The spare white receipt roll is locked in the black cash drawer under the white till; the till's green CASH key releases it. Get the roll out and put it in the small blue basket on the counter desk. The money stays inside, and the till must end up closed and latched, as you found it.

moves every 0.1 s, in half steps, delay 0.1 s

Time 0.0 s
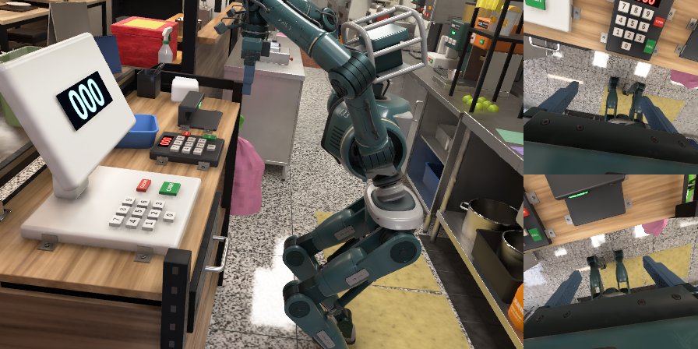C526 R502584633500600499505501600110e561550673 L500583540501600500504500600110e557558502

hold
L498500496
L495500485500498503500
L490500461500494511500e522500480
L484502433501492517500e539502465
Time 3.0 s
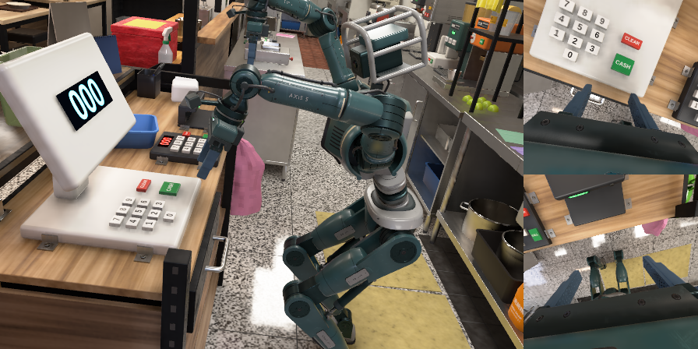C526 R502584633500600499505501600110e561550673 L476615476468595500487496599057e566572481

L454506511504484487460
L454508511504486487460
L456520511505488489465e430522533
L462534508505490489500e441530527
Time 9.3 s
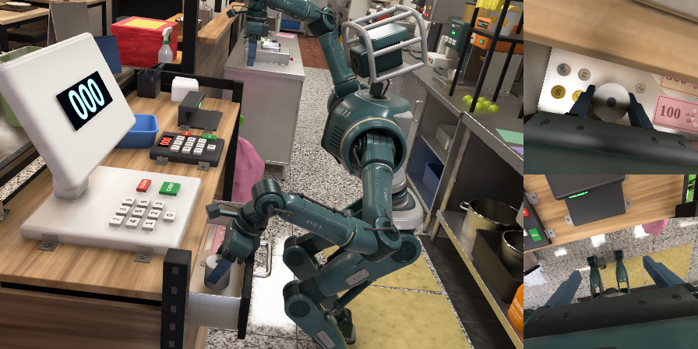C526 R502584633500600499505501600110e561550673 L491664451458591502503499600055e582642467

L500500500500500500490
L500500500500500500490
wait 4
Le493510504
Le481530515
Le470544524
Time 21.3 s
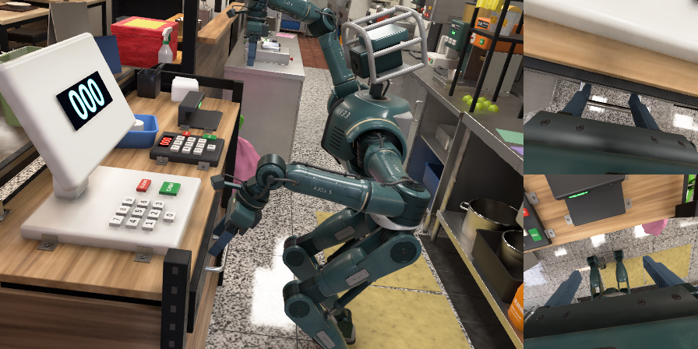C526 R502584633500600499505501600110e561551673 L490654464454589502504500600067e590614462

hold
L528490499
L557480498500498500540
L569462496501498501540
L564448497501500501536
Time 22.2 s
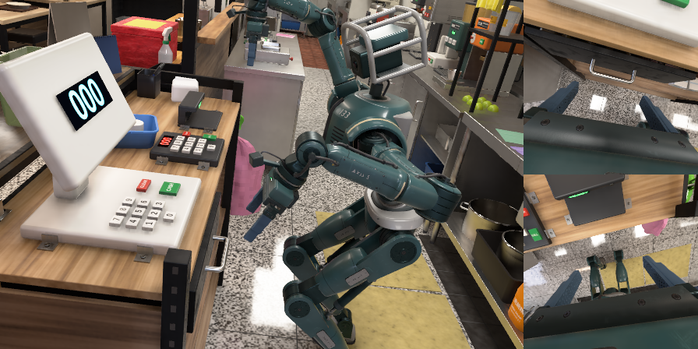C526 R502584633500600499505501600110e561551673 L509635463453588502503500600109e607610463

L516470498
hold
hold
hold
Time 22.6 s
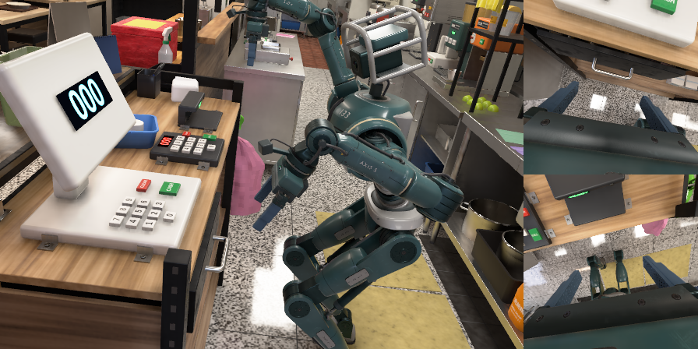C526 R502584633500600499505501600110e561551673 L511631463453588502503500600109e607610463

hold
hold
hold
hold
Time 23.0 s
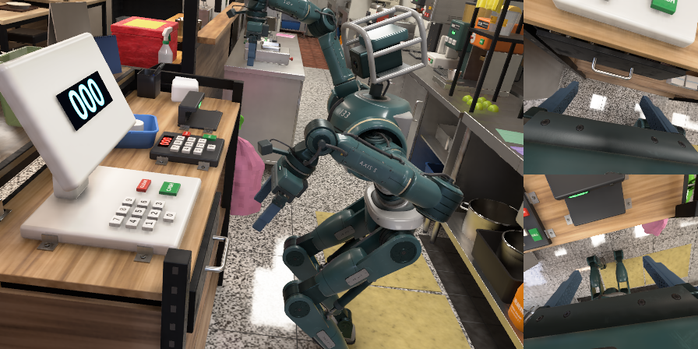C526 R502584633500600499505501600110e561551673 L511631463453588502503500600109e607610463

hold
hold
hold
hold
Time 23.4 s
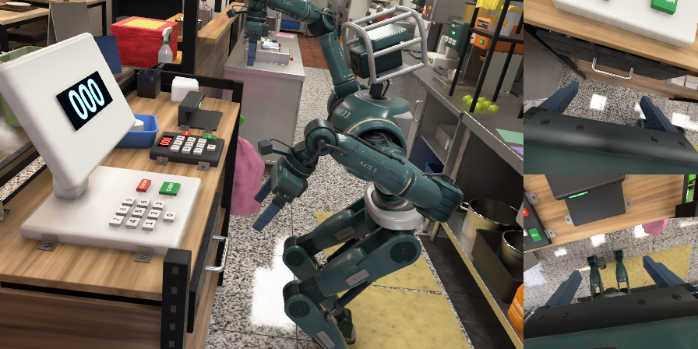C526 R502584633500600499505501600110e561551673 L511631463453588502503500600109e607610463

done
